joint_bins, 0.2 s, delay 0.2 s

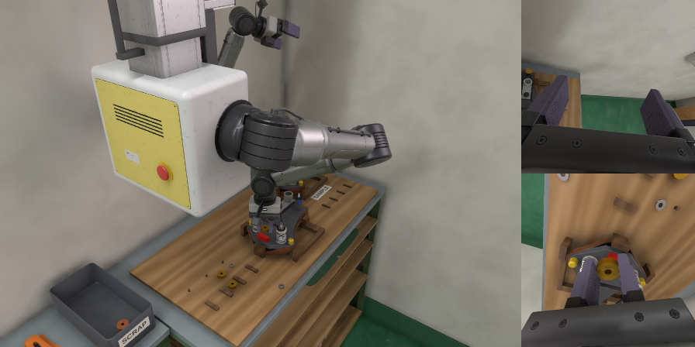R joints 73 14 -126 116 54 -64 -97, 286 -33 174, 0 0 -100, -54 84 0, 27. L joints 59 13 -17 109 34 -90 43, 624 128 691, 82 -42 -39, -20 -85 49, 94. Torso joints 635. Base. Camera -518 -653 972, 68 53 -51, 61 -79 -1

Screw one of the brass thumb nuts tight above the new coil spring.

139 128 124 124 140 137 91 42 128 128 128 128 128 128 128 255 128 128 128 128
